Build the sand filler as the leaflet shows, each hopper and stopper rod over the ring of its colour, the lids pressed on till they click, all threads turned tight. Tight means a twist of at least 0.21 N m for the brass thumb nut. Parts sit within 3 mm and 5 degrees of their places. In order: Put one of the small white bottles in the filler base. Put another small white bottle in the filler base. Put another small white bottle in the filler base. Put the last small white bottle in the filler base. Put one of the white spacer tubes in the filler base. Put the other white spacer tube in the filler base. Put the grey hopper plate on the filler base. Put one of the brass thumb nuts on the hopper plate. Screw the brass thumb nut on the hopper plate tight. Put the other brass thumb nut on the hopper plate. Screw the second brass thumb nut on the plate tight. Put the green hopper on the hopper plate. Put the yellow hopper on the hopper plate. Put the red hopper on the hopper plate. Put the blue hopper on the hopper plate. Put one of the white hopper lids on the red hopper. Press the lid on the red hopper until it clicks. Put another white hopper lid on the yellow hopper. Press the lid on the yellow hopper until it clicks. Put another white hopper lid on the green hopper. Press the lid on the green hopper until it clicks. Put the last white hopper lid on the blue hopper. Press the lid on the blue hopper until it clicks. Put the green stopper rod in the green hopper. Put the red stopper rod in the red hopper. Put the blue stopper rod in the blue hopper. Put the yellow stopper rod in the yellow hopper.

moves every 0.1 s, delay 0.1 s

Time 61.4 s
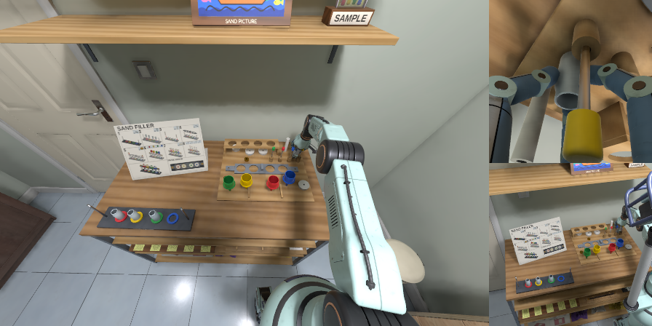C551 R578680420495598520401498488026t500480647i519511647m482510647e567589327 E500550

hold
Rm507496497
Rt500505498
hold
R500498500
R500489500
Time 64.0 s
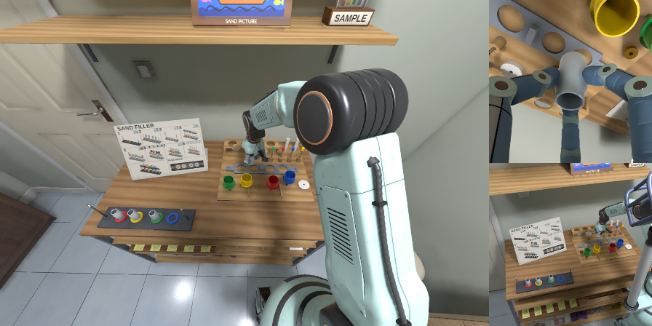C551 R504644375498598521400498500024t500481646i519511646m483510646e531532296 E500550

R446498467500503501500
R445498467499503501500
R446497467499502500500
R444497466500502500500
R445498467500503501500
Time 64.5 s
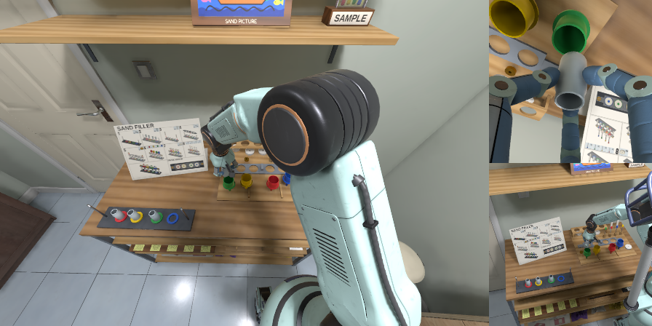C551 R474643357499598521400498505024t500481646i519511646m483510646e517530287 E500550

R445498466
R446498467499502500500t500506498i494496498m506495498
R445497467499503500500
R444498466
R445497466500502501500
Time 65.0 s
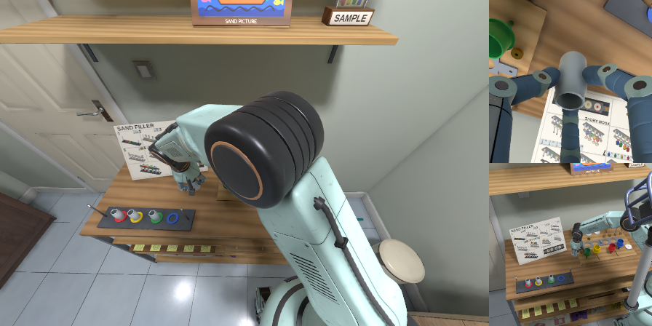C551 R444641339501598521401499510024t500481647i519511646m483509647e502534280 E500550

R447499467500503501500
R455506473
R463516478500501500500
R477531486500501500500
R488545493
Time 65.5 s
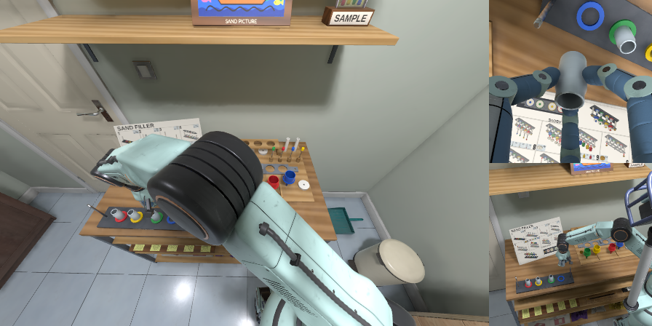C551 R418644323501598521401499514024t500481647i519511646m483509647e487544274 E500550

R496553498
R499552500
R500542501
R500527501
R500513500
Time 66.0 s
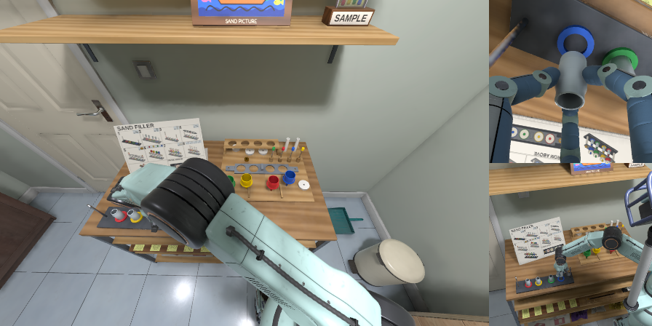C551 R415669321502598521401499514024t500481647i519511646m483509647e479558277 E500550

R500504500
hold
hold
R501505500499500501500
R502509499498500501500
